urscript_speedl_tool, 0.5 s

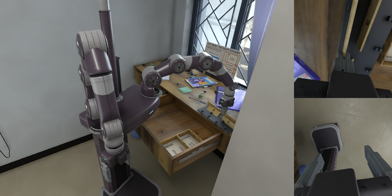R -121 631 457, 0 100 -1, -64 -1 -77, 94. L 538 768 1014, 0 100 0, -89 0 -46, 3. Base. Camera 1696, 0 54 84, 100 1 0

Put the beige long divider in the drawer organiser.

speedl(in_tool([0.000, 0.000, 0.000, 0.00, 0.00, 0.00]), a=5) # right
rq_move(0) # right
speedl(in_tool([0.000, 0.024, -0.019, 0.00, -0.02, -0.02]), a=5) # left
rq_move(255) # left
set_base([0.000, 0.000, 0.000])
